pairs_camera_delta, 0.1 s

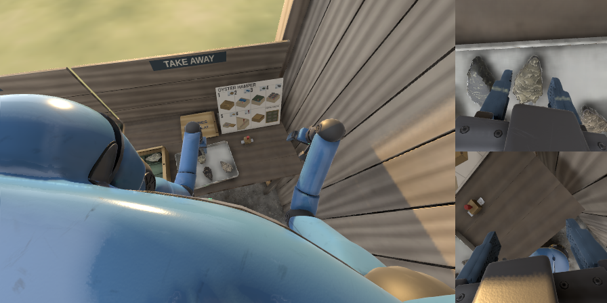R 334 -44 702, 5 10 99, 93 36 -8, 94. L -164 -2 923, 0 47 88, 100 -5 3, 52. Base. Camera 878, 0 -46 -89

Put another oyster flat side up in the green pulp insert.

R: position x=+0 y=+0 z=+0 | L: position x=+0 y=+4 z=+7 | base forward=+0 left=+0 turn_left=+0.0
